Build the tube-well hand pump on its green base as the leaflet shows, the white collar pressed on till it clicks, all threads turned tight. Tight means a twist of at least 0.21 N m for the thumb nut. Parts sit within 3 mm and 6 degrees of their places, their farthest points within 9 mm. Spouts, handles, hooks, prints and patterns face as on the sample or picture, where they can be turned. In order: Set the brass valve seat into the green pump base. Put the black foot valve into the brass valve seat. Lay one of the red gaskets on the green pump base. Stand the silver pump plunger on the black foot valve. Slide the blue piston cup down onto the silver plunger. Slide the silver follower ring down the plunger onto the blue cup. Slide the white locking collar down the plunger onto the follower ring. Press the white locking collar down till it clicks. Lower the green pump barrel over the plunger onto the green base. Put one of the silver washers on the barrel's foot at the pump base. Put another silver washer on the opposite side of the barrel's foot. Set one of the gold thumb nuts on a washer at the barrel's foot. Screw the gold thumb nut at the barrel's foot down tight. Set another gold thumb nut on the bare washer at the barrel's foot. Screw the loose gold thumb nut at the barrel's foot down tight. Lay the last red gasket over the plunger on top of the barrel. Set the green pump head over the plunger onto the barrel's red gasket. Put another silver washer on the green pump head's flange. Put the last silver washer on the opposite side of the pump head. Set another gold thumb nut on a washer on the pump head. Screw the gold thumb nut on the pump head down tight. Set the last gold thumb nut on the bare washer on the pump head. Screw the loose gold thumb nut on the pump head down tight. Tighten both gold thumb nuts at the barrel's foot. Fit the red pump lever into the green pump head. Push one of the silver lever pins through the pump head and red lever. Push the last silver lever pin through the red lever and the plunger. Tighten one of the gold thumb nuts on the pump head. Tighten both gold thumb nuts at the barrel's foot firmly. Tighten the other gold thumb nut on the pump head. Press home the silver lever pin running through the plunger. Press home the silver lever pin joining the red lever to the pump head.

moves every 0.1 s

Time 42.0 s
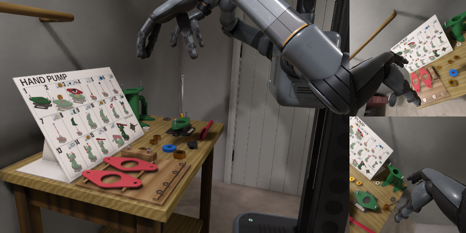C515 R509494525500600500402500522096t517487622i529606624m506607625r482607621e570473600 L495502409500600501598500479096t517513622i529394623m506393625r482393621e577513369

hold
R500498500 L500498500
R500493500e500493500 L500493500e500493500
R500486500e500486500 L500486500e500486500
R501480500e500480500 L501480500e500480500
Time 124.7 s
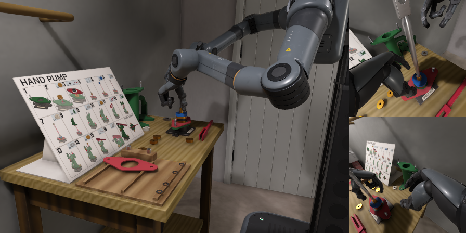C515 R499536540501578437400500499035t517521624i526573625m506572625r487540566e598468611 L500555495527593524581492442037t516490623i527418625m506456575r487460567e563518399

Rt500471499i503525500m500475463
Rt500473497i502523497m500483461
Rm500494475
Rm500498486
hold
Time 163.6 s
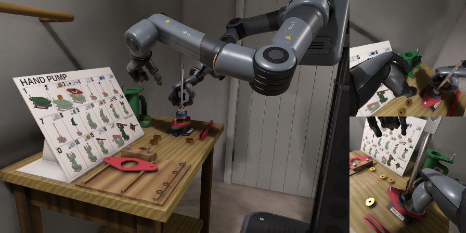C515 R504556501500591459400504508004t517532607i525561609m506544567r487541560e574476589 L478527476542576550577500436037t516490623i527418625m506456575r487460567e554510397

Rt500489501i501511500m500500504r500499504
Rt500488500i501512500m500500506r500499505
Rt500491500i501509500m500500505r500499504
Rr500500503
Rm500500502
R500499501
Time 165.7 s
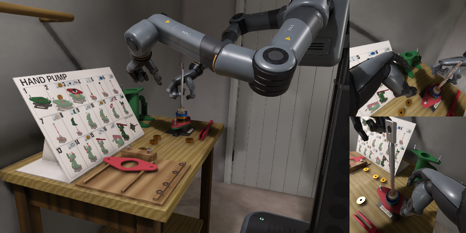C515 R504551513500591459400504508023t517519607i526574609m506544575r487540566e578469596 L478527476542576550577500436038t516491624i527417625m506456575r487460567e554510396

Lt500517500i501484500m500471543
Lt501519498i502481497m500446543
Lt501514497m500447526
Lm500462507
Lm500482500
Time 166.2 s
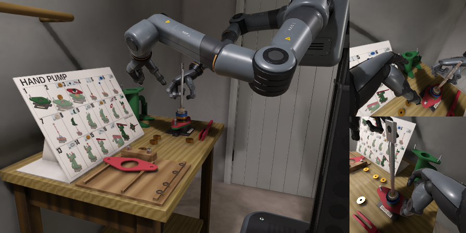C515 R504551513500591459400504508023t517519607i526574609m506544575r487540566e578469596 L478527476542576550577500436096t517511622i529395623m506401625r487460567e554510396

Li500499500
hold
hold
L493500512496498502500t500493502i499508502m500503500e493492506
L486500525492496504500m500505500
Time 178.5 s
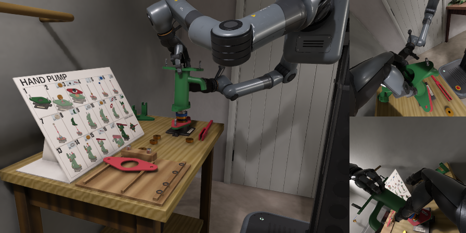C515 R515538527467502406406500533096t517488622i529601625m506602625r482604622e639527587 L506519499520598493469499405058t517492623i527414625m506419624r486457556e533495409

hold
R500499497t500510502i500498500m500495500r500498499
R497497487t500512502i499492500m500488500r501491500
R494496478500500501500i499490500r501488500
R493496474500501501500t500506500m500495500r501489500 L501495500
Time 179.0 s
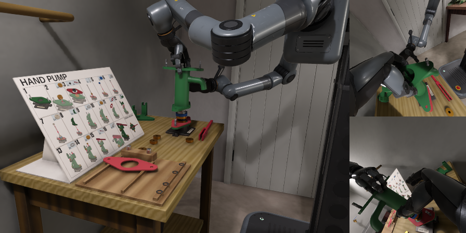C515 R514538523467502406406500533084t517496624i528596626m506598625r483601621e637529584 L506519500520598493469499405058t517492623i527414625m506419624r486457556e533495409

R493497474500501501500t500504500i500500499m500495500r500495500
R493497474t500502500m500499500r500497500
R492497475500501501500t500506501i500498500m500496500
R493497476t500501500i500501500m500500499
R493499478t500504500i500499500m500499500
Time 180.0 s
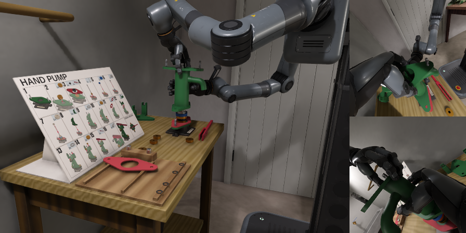C515 R505536498465501406406498534073t517502624i528592625m506592625r483592621e628537565 L506519500520598493469499405058t517492623i527414625m506419624r486457556e533495409

R496499487
R498499493
R501499498
hold
hold
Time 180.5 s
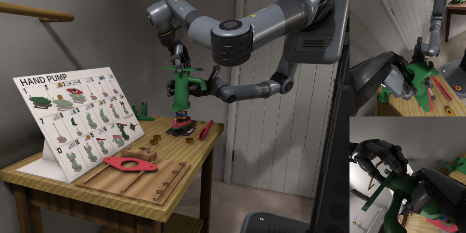C515 R504536494465501406406498535073t517502624i528592625m506592625r483592621e626538562 L506519500520598493469499405058t517492623i527414625m506419624r486457556e533495409

Rt500502500i500497500m500496500r500496500
Rt500503500i500496500m500495500r500495500
Rt500503500i500496500m500495500r500495500
Rt500503500i500496500m500495500r500495500
Rt500503500i500496500m500495500r500495500
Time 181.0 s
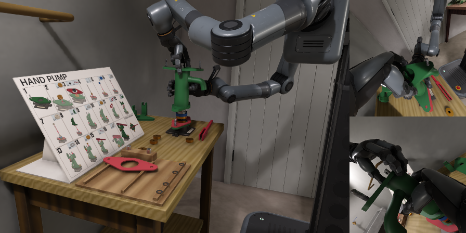C515 R504536494465501406406498535066t517505624i527587625m506586625r484586621e626538562 L506519500520598493469499405058t517492623i527414625m506419624r486457556e533495409

Rt500503500i500496500m500495500r500495500
Rt500503500i500496500m500495500r500495500
Rt500504500i500496500m500495500r500495500
Ri500495500m500495500r500495500
Rt500504500i500495500m500495500r500495500
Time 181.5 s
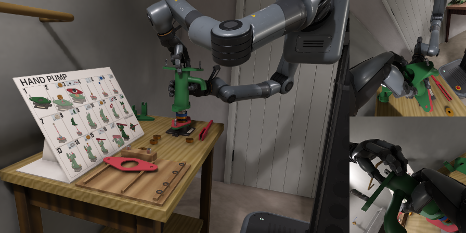C515 R504536494465501406406498535055t517509624i527582625m506579625r484580621e626538562 L506519499520598493469499405058t517492623i527414625m506419624r486457556e533495409

Rt500504500i500495500m500495500r500495500
Rt500504500i499495500m500495500r500495500
Rt500504500i499495500m500495500r500495500
Rt500504500i500499500m500495500r500495500
Rt500505500m500495500r500495500
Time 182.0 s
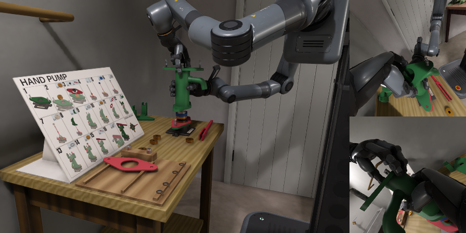C515 R504536494465501406406498535042t517514624i526574625m506572625r485572621e626538562 L506519500520598493469499405058t517492623i527414625m506419625r486457556e533495409

Rt500505500m500495500r500495500 Lt505452486
Rt500506500m500495500r500501500
Rt500501500m500495500r500501500
Rt500503500i500498500m500499500r500499500
Rt501520496i499488498m500495498r500496499
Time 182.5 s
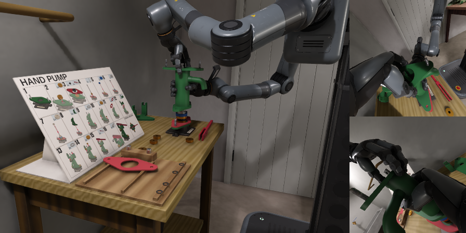C515 R504536494465501406406498535035t517519624i526575625m506566625r485571621e626538562 L506519500520598493469499405058t517491623i527414625m506419625r486457556e533495409

Rt503537487i498479494m500490495r500494498
Rt505544481i498475492m500486494r501492498
Rt505538483
Rt505534486r501492498
hold
Rm500488495
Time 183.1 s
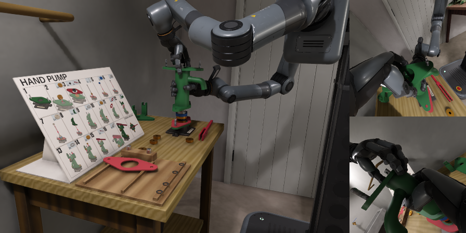C515 R504536494465501406406498535023t517528621i526570623m506563624r486568620e626538562 L506519500520598494469500405058t517491623i527414625m506419625r486457556e533495409

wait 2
L502499499t503467494i499518498m500514497
Lt501492500i500504500m500504500
Lt500501500i500499500m500499500
Lt500501500i500499500m500499500
Lt500501500i500499500m500499500
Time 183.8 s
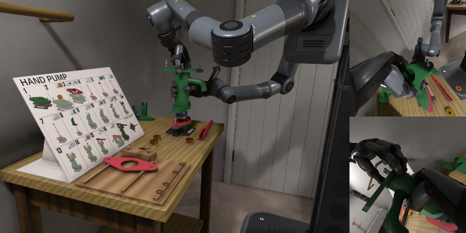C515 R504537494465501406406498535022t515528621i526570623m506563624r486568620e626538562 L506519500520598493469500405064t517495623i527412624m506417625r486457556e533495409

L501498500t500501500i500499500m500498500
Lt500506499i501495500m500494499r500501503
Lt500510499i501488500m500488499r500501505
Rt509535486i498480495 Lt500512500i502484499m500482499r500501505
Lt500507501i501492500m500484499r500501505
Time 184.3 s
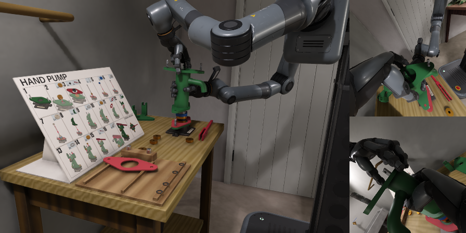C515 R504537494465500406406498535022t513528621i526569623m506563624r485569620e626538562 L506519500520598493469499405087t517505623i529399624m506404624r487458560e532495409

L502500500500500501500i500498500m500494500r500501505
Lt500499500i500504501m500502500r500501504
Li500504500r500501503
Rt510535486 Lt500499500
Li500499499
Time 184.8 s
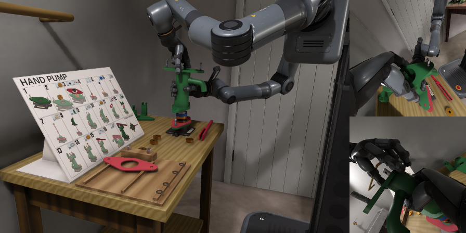C515 R504537494465500406406498535022t514528621i526570623m506563624r485569620e626538562 L506519500519598493469499405089t517507623i528402626m506400624r487460566e533495409

Li500497498r500500501
Li500496497
Li501495496
Li500497497
R501497500 Li500499500
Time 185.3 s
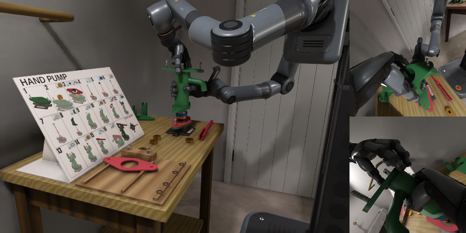C515 R504537494465500406406498535022t515528621i526570623m506563624r486568620e626538562 L506519500519598493469499405090t517506624i528400624m506400624r487460567e533495409

Rt510535486m500488494r500492498
L501500500
L500498500
L496488502
L492478503
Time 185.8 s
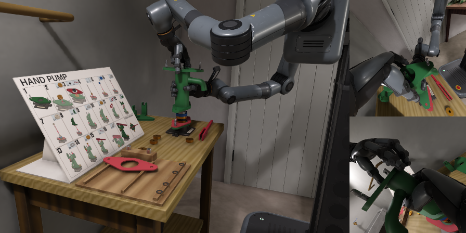C515 R504537494465500406406498535022t517528621i526570623m506562623r486567620e626538562 L505519500519598493469499405090t517506624i528400625m506400624r487460567e532494410

L490474504
L492476504
L496485502
hold
hold
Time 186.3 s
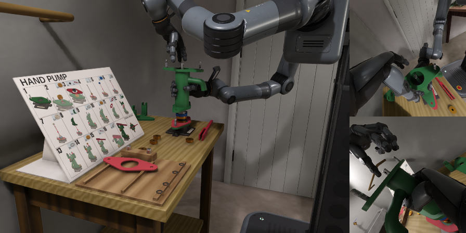C515 R504537494465500406406498535022t517528621i526570623m506562623r486567620e626538562 L501509501519598493469499405090t517506624i528400625m506400624r487460567e528491414

L502494494501494499500
L502489489502488498500
L503486483503483497500e514494473
L503487480504482497500
L502490477504481497500
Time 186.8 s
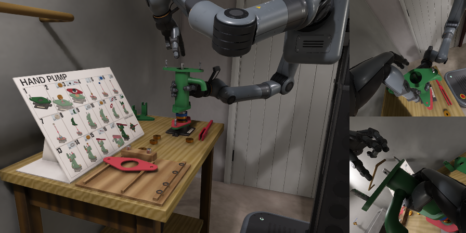C515 R504537495465500406406498535022t517528621i526570623m506562623r486567620e626538562 L501504496523597500487503401090t517506624i528400625m506400624r487460567e534489403

L501495476504481497500
L501501476504481496500
L501506477504481496500
L500511478503481497500
L500515480503482497500
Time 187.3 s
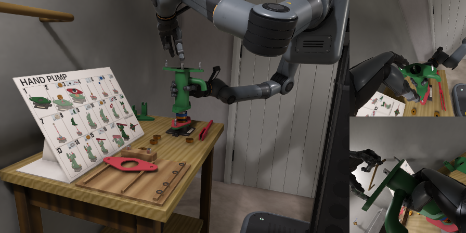C515 R504537494466500406406498534022t517528621i526570623m506562623r486567620e626538562 L501505483527595517526510404090t517506624i528400625m506400624r487460567e549489388

L501518482504482497500
L501520483504481497500
L502521484504481496500
L503522485504481496500
L503523487503481497500
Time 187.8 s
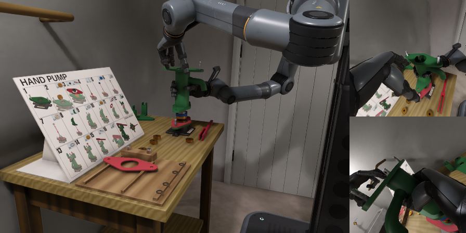C515 R504537494465500406406498535022t517528621i526570623m506562623r486567620e626538562 L501516475524591534558514420090t517506624i528400625m506400624r487460567e567494380

L504524488503482497500
L505524488504482497500
Rt509534487r500492497 L506524489504481497500
L506525490504481497500
L507526490504481497500
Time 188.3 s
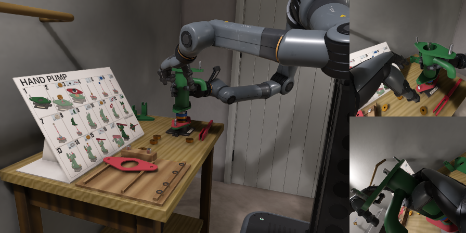C515 R504537494465500406406498535022t518527621i526570623m506562623r486566619e626538562 L502529469516587547583514446090t517506624i528400625m506400624r487460567e585499377

Rr500494498 L509526491504481497500
L509526492503482497500
L510526493503482496500
L511526493504481496500
L513526493504481497500
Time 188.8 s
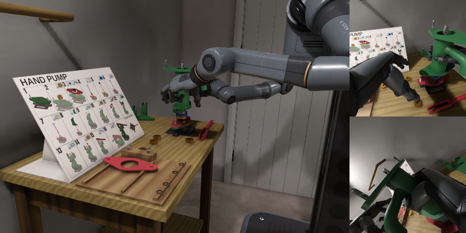C515 R504537494465500406406498535022t518527621i526570623m506562623r486566619e626538562 L506544465504582557597510479090t517506624i528400625m506400624r487460567e605510384

L515526494503481497500
L516526495503481497500
L517526495504482497500
L519525496504482497500
L520523497503482496500
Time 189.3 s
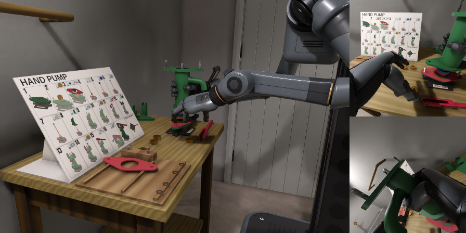C515 R504537494465500406406498535022t518527621i526570623m506562623r486566619e626538562 L513556463490578561599505511090t517506624i528400625m506400624r487460567e629520405

L520521498503483496500e535500544
L518518499503486497500e528495533
L511509499502492499500e515495517
L505503499e505498505
hold
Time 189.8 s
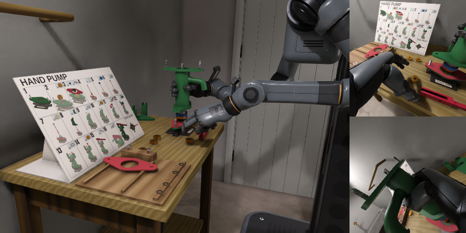C515 R504537495465500406406498535022t518527621i526570623m506562623r486566619e626538562 L520564462479576561594499534090t517506624i528400625m506400624r487460567e641519420

hold
hold
R501497499500500500500
R501497498499500500500
R500497497499500500500
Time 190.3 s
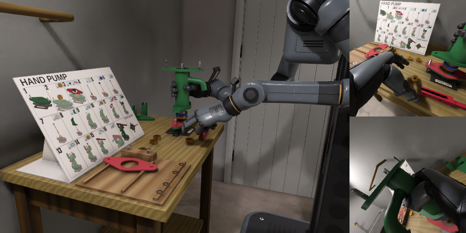C515 R504537494465498406406498535022t518527621i526570623m506562623r486566619e626538561 L520565462479576561594499534090t517506624i528400625m506400624r487460567e641519420

R500497498499501500500
R501499498499501499500t507534487r500495499
R501501499
R501502499
R501502500501500500500
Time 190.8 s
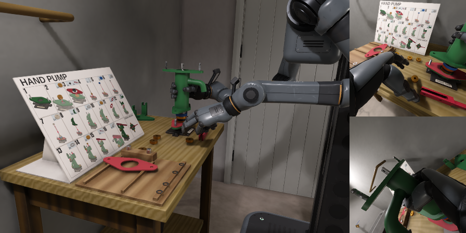C515 R503538493465496407407499535022t517527621i526570623m506562623r486566620e627539558 L520565462479576561594499534090t517506624i528400625m506400624r487460567e641519420

Rr500494498
R501498500 L501499500
hold
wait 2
R501498499501500499500
R501500499501500498500
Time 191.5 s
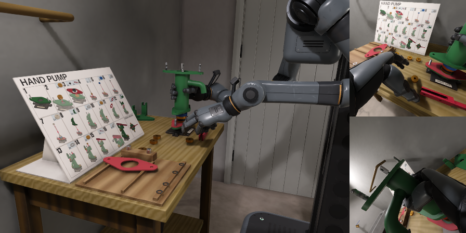C515 R503539493465495407407498536022t517527621i526570623m506562623r486566620e627539557 L520565462479576561594499534090t517506624i528400625m506400624r487460567e641519420

R501502500
R500503500
R500503500
R501502499
R502502500
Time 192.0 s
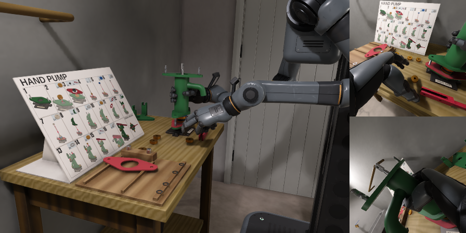C515 R503542493465495407407499535022t517527621i526570623m506562623r486566620e627539557 L520565462479576561594499534090t517506624i528400625m506400624r487460567e641519420

R501503500
R501505500
R501506500
R501508501
R500509501
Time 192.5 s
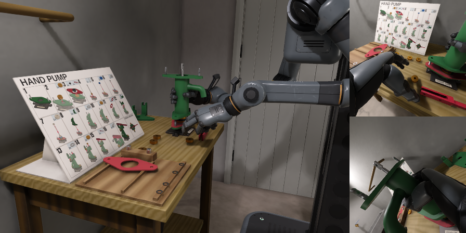C515 R503544493465496406406498535022t518527621i526570623m506562623r486566619e626539556 L521565462479576561594499534090t517506624i528400625m506400624r487460567e641519420

R500509501
R500508501
R501508502t505534488r500495498
R502509503
R502509502
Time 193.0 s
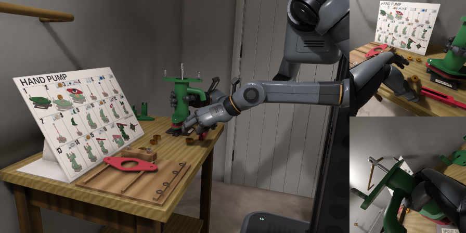C515 R503547493465496406406498535022t518527622i526570623m506562623r486566619e626539556 L521565462479576561594499534090t517506624i528400625m506400624r487460567e641519420

R501509502
R500509502e502501495
R500508502
R501508502
R501508502
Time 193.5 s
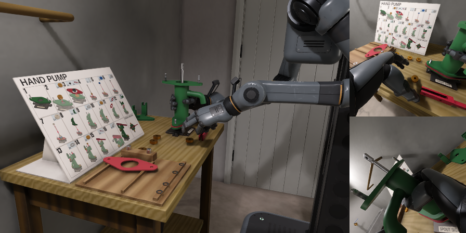C515 R503550493465496406406498535022t518527622i526570623m506562623r486566619e626539554 L521565462479576561594499534090t517506624i528400625m506400624r487460567e641519420

R501507502
hold
Rt504533487r500495499
hold
hold
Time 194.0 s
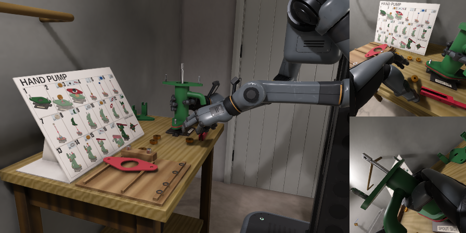C515 R504551493465495406406498535022t518528621i526570623m506561623r486566619e626539554 L521565462479576561594499534090t517506624i528400625m506400624r487460567e641519420

R500500500500500500500
hold
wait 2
Rt503522494i499486497m500493497r500496499
Rt501505499i500497499m500498499r500499500
Rt500499500i500501500m500501500r500501500
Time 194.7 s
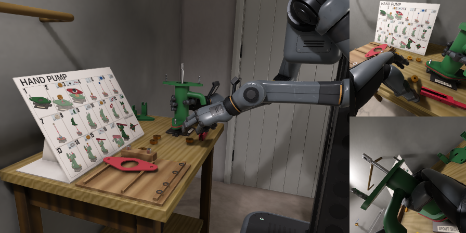C515 R504550493465495406406498535023t518526622i526571623m506562623r486566620e626539554 L521564462479576561594499534090t517506624i528400625m506400624r487460567e641519420

Ri500501500m500501500r500502500
Rt500499500i500502501m500502500r500502500
Ri500502500m500502500r500502500
Rt500493501i501507501m500511501r499508501
Rt500484501i501515500m500519501r499515501
Rt499478501i502519501m500523501r498519501
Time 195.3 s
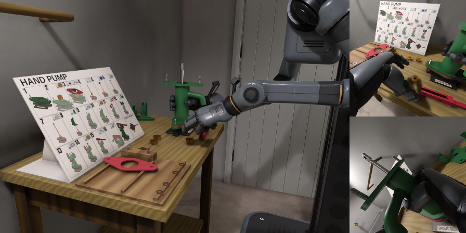C515 R504551493465496406406498535042t518518623i527580624m506573624r485575621e626539554 L521565462479576561594499534090t517506624i528400625m506400624r487460567e641519420

Rt499482501i501516501m500519501r498517500
Ri501507500r499511500
Rt500497500i500500499
Ri500498500m500502500
hold
hold
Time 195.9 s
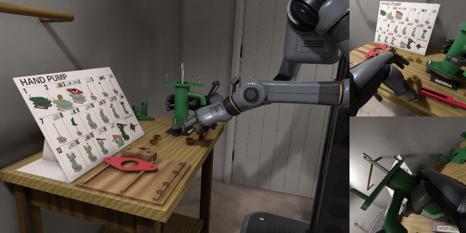C515 R504551493465496406406498535075t517501623i528593625m506592625r483593621e626539554 L521564462479576561594499534090t517506624i528400625m506400624r487460567e641519420

hold
Rt500499500
R500500500501500499500
R501500501501501498500
R502500504
R502499506
R503499508
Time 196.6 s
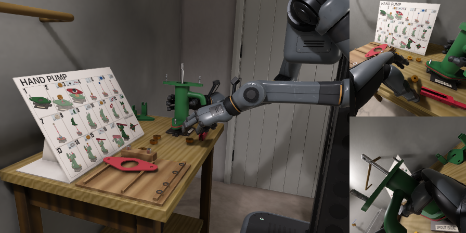C515 R504551495464497407407499536076t517501623i528593625m506592625r483593621e627539555 L521564462479576561594499534090t517506624i528400625m506400624r487460567e641519420

R503500509
R504501509
R505500511
R507501518
R509502525
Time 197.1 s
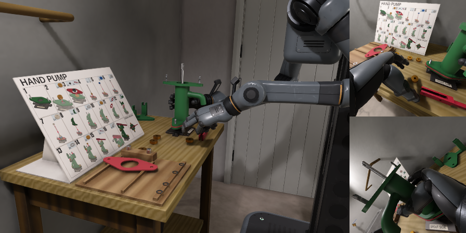C515 R507551501464497407407500536076t517501623i528593625m506592625r483593621e630539560 L521565462479576561594499534090t517506624i528400625m506400624r487460567e641519419

R511501528
R510501526
R506500515
hold
hold
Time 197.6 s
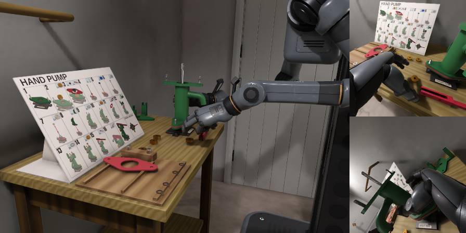C515 R510551511464497407407500536076t517501623i528593625m506592625r483593621e634537568 L521564462479576561594499534090t517506624i528400625m506400624r487460567e641519420

hold
hold
hold
hold
R499500500
R499501500
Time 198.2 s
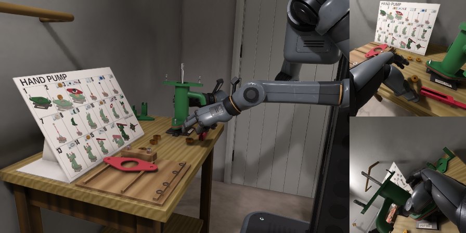C515 R510551511464497407407500536076t517501623i528593625m506592625r483593621e634537568 L521564462479576561594499534090t517506624i528400625m506400624r487460567e641519420

R499501500
hold
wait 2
Lm500503500
Lt500502500i500498500m500520497
Lt500504499i500496500m500546479
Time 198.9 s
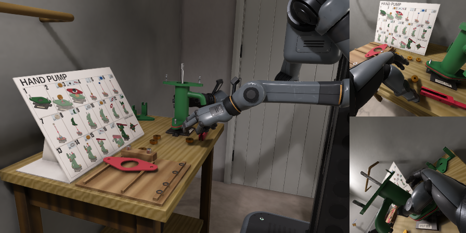C515 R510551511464497407407500536076t517501623i528593625m506593625r483593621e634537567 L521564462479576561594499534088t517507624i529399625m506406624r487460567e641519420

Lt500506498i500495499m500549461
Lm500534457
Lm500513471
hold
Lm500501495
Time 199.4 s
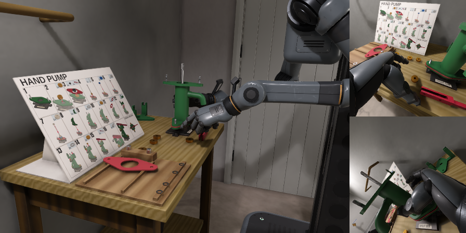C515 R510551511464497407407500536076t517501623i528593625m506593625r483593621e634537567 L521564462479576561594499534071t516513622i529395624m506456577r487460567e641519420

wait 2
Ri500501500m500499500
Rt500496500i500504500m500484495r501492499
Rt500491500i501508500m500462479r502471491
Rt500488499i501511499m500457462r504453469
Rt501490499m500469460r503457455
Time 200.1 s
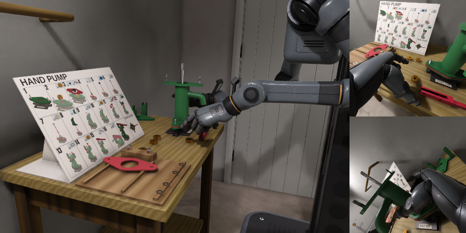C515 R510551511464497407407500536071t516492623i529601625m506557605r486563611e634537567 L521564462479576561594499534071t516513622i529395624m506456575r487460567e641519420

Rr501477456
hold
Rm500499494r500500491
Rm500500495r500500497
hold
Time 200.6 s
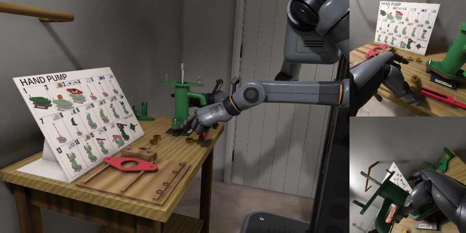C515 R510551511464497407407500536071t517487621i529605624m506544576r487540568e634537567 L521564462479576561594499534071t516513622i529395624m506456575r487460567e641519420

hold
hold
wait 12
Re501501497
R500500501e502503492
Re503503488
